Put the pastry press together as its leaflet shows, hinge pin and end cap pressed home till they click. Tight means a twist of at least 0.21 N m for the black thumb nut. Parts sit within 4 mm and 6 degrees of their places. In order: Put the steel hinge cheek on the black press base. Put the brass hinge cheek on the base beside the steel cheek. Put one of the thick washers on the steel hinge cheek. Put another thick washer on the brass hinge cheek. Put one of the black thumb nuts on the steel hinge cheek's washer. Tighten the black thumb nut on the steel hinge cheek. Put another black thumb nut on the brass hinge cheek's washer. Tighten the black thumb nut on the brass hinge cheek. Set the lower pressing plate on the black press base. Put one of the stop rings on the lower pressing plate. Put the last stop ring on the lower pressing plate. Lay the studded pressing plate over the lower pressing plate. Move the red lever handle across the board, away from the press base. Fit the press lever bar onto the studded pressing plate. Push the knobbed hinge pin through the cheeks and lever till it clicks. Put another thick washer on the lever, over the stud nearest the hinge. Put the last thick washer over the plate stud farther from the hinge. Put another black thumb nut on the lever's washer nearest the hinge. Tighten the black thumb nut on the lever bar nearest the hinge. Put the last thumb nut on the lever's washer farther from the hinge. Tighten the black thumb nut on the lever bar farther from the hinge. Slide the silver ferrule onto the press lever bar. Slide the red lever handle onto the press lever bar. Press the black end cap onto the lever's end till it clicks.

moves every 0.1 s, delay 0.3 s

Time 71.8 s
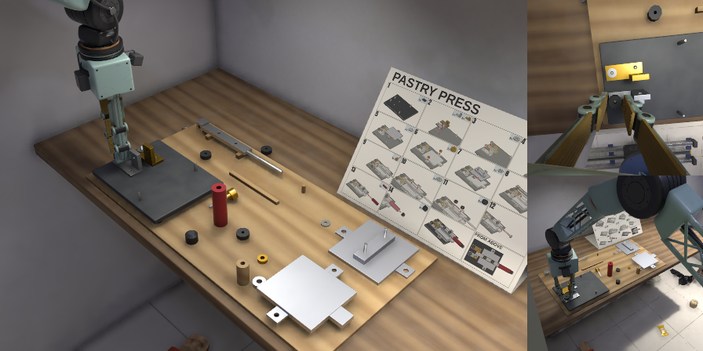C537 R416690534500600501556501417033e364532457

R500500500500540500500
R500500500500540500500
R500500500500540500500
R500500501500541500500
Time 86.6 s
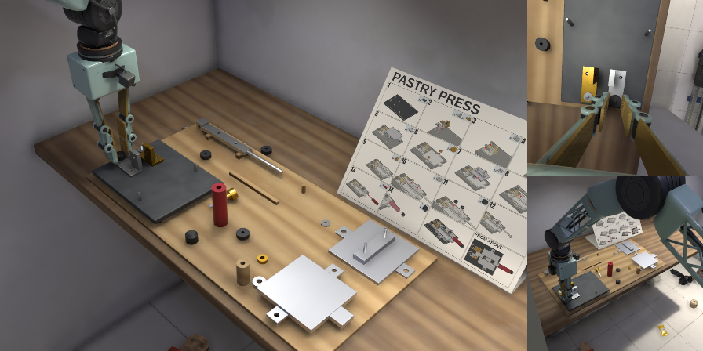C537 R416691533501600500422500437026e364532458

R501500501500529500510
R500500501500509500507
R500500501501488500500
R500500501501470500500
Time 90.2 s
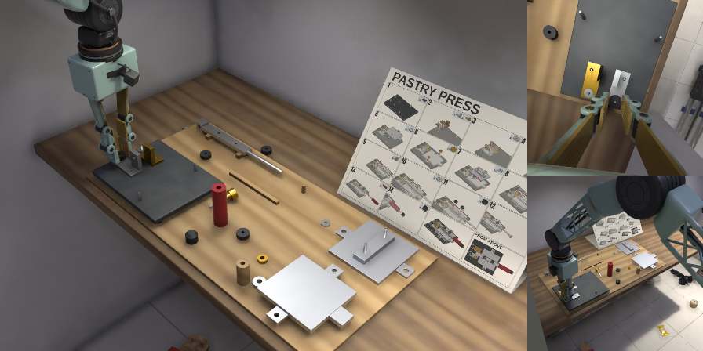C537 R416691533500600500433500426027e364532458

R500500501500540500500
R501500501500529500510
R501500501501509500507
R501500501501488500500
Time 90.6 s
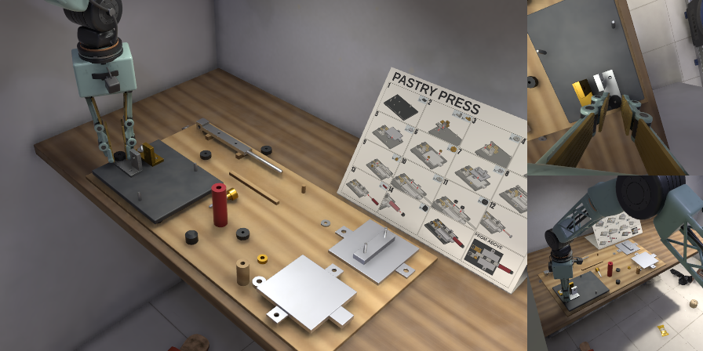C537 R416691533500600500402500478027e364532458

R501500501501470500500
R500500500500461500500
R500500500500459500500
R500500500500460500500
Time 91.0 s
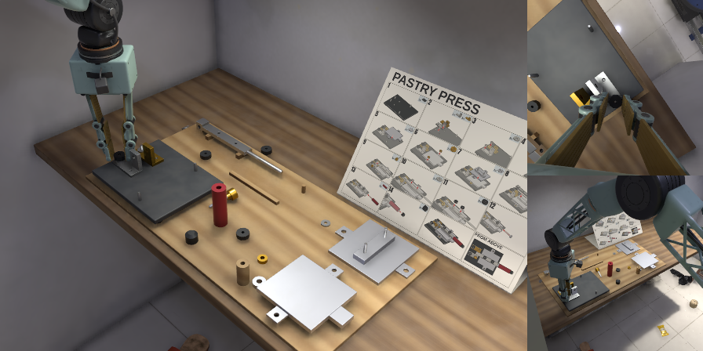C537 R416691534500600500400500496037e364532458

R500500500500460500500
R500500500500460500500
R500500500500460500500
R500500500500460500500
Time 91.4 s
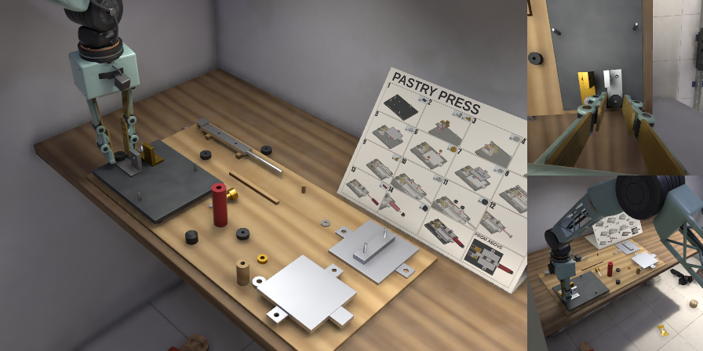C537 R416691534500600500416500446034e364532458

R500500500500460500500
R500500500500460500500
R500500500500460500500
R500500500500460500500
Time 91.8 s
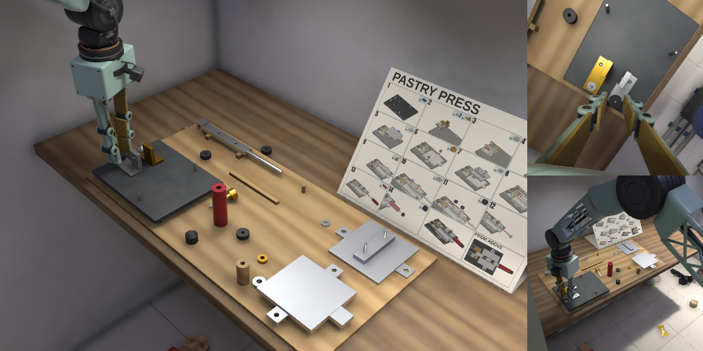C537 R416691534500600500463500407034e364532458

R500500500500460500500
R500500500500464500466
R500500500500481500500
R500500500500502500500
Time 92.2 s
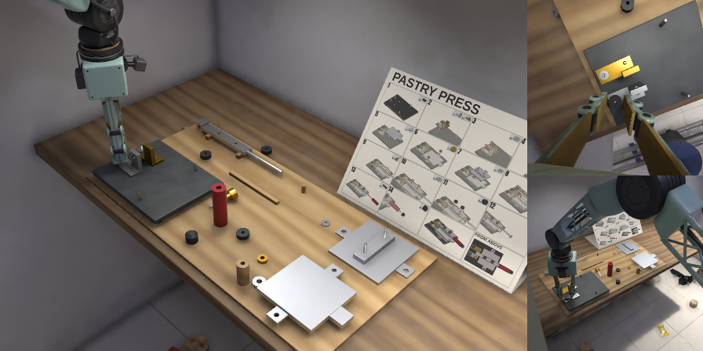C537 R416691534500600501523501403034e364532457

R500500500500522500500
R500500500500534500500
R500500500500539500500
R500500500500540500500
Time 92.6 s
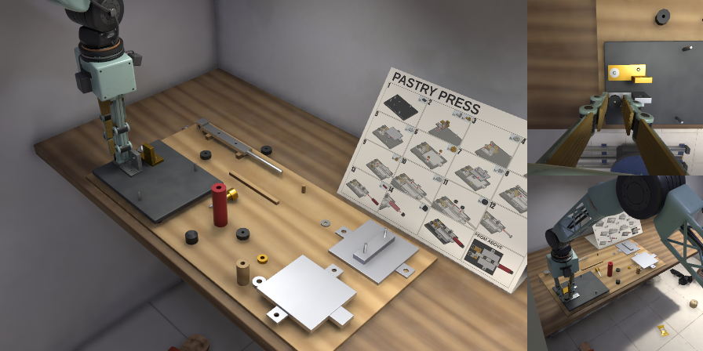C537 R416691534500600501556501417028e364532457

R500500500500541500500
R500500500500540500500
R500500501500540500500
R500500501500540500500
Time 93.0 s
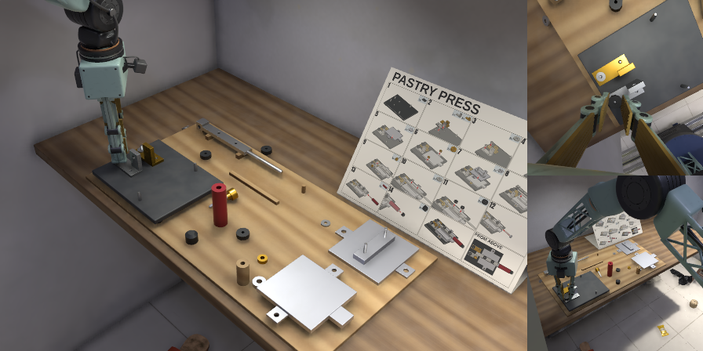C537 R416691533500600500504500400027e364532457

R500500501500540500500
R500500501500540500500
R500500501500540500500
R500500501500540501500
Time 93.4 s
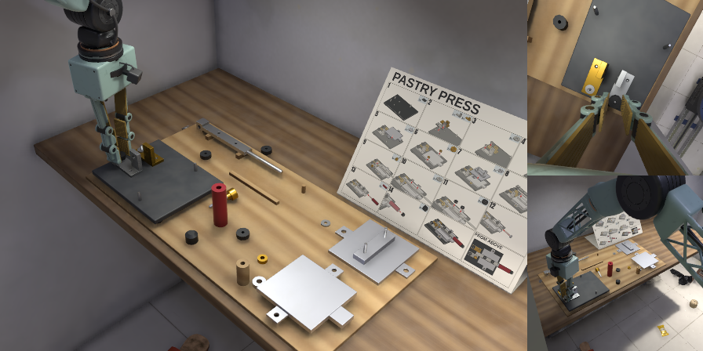C537 R416691533501600500445500416027e364532458

R500500501501541501500
R501500501501540500500
R501500501500529500510
R501500501500509500507
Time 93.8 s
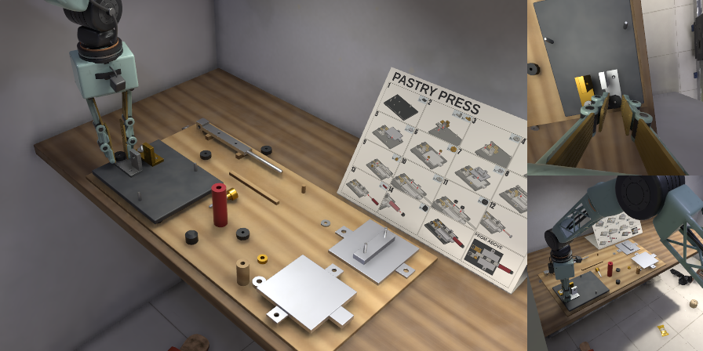C537 R416691533500600500407500463027e364532458

R500500501501488500500
R500500500500470500500
R500500500500461500500
R500500501500460500500
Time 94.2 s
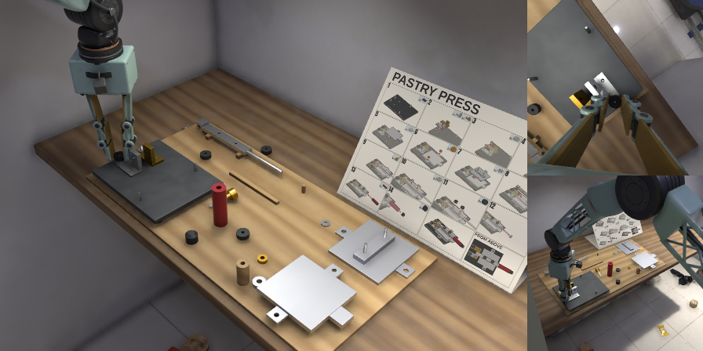C537 R416691533500600499400500504027e364532458

R500500500500460500500
R500500500500460500500
R500500500500460500500
R500500500500460500500
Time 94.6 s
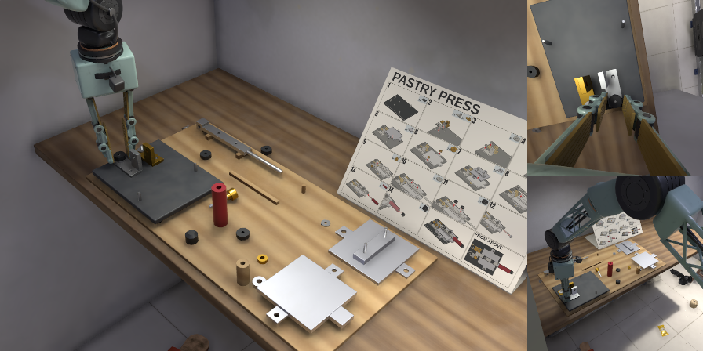C537 R416691534500600500412500453034e364532458

R500500500500460500500
R500500500500460500500
R500500500500460500500
R500500500500460500500
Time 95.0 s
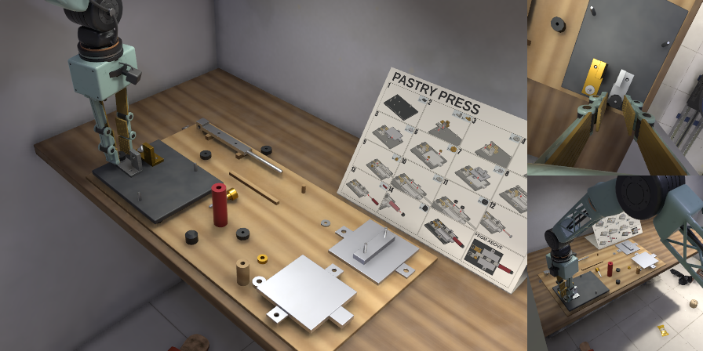C537 R416691534500600500455500411034e364532458

R500500500500460500500
R500500500500460500500
R500500500500463500466
R500500500500477500500
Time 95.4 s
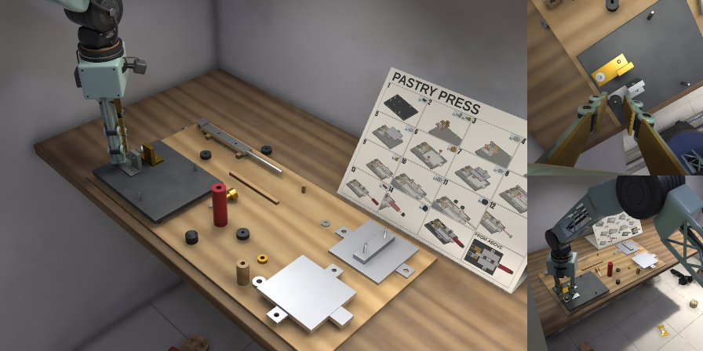C537 R416691534500600501508501400034e364532458

R500500500500492500500
hold
hold
hold
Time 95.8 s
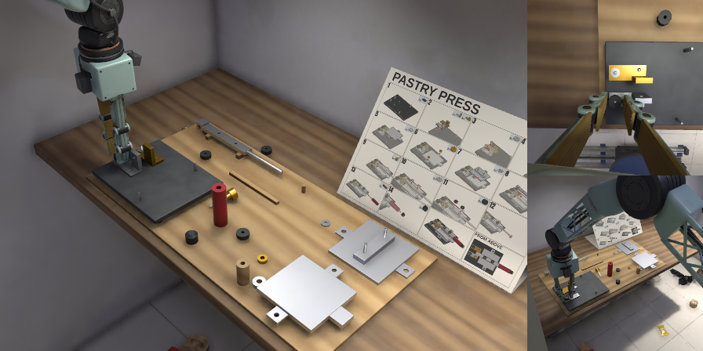C537 R416691534500600501562501421033e364532457

hold
hold
R500500500500517500500
R500500500500534500500
R500500500500540500500
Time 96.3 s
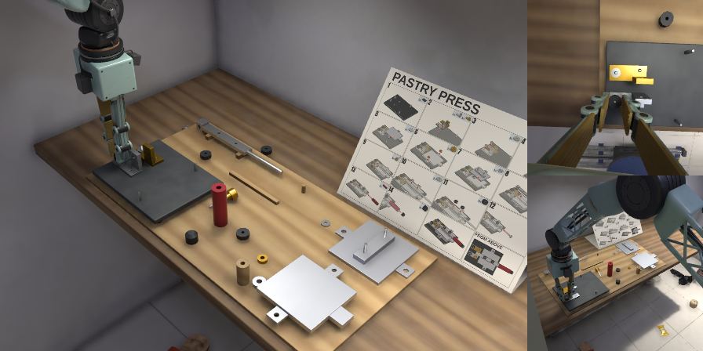C537 R416691534500600501562501422027e364532457

R500500500500540500500
R500500500500540500500
R500500500500540500500
R500500501500540500500
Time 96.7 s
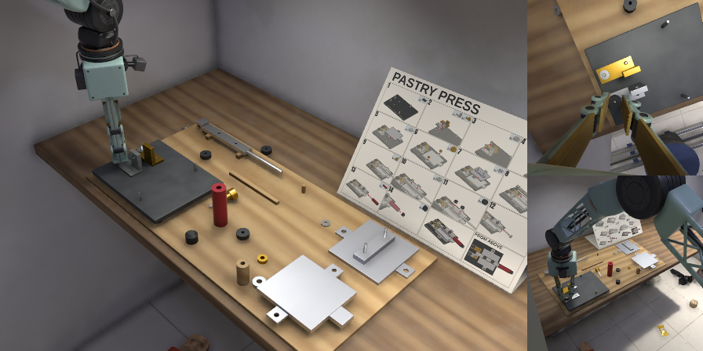C537 R416691533500600501518501402027e364532457

R500500501500541501500
R500500501500541501500
R500500500501540500500
R500500500501540499500
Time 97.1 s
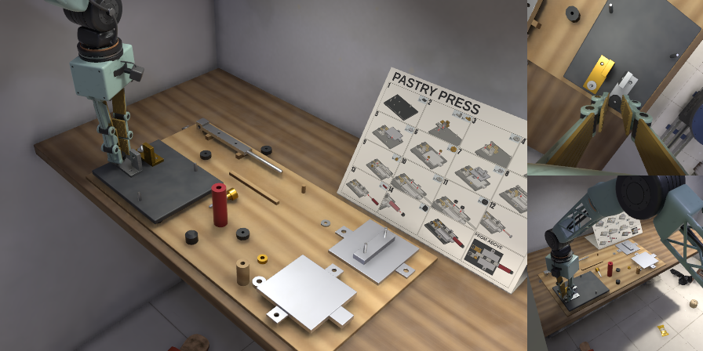C537 R416691533500600500459500409027e364532458

R500500501500541500500
R500500501500542500500
R501500501500542500500
R501500500501539500500
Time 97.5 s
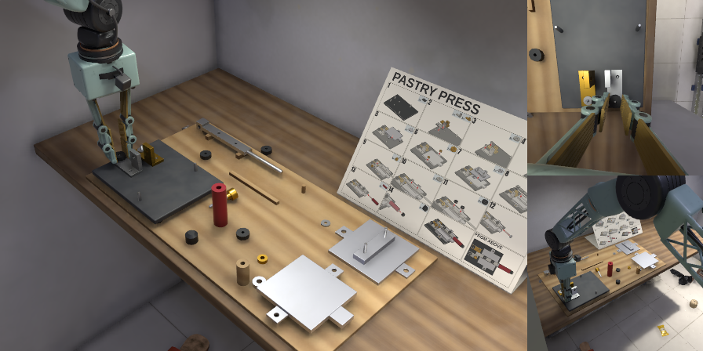C537 R416691533500600500418501442025e364532458

R501500500501525500500
R500500500501510500500
hold
hold
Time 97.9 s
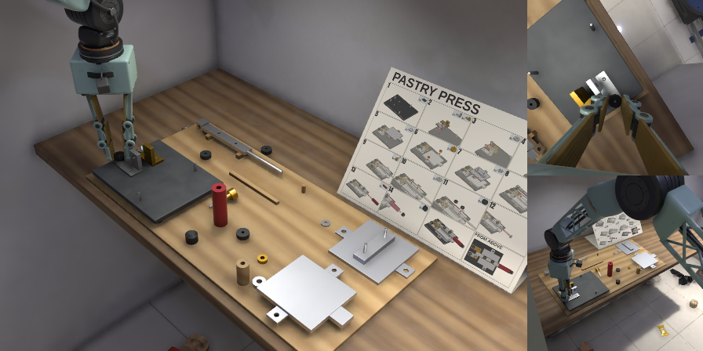C537 R416691534500600500400500502028e364532458

R501500500500497500510
R501500500500491500507
R501500500500478500500
R500500500500465500500
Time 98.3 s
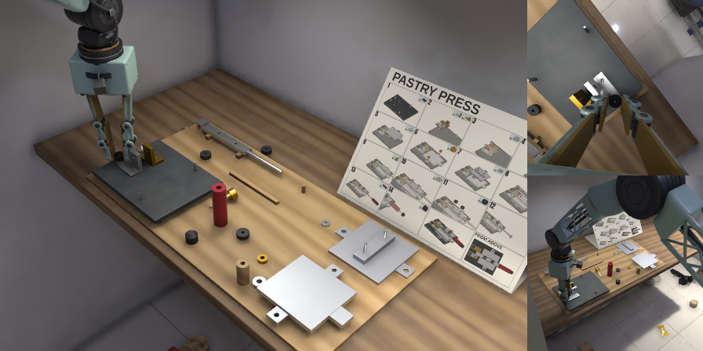C537 R416691534500600500400500505027e364532458

R499500500500459500500
R499500500500458499500
R500500500500459499500
R500500500500460500500
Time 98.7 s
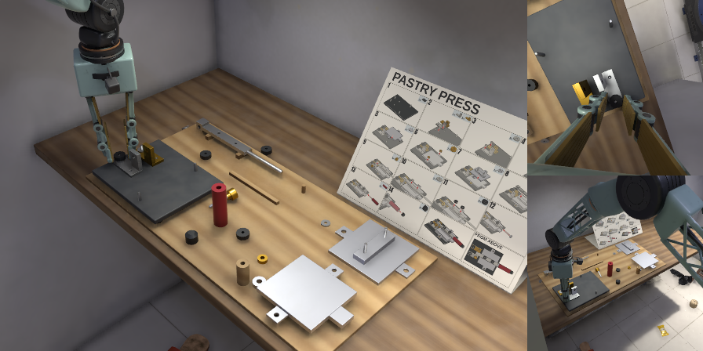C537 R416691534500600500406500467034e364532458

R500500500500461500500
R500500500500461500500
R500500500500461500500
R501500500500466500466
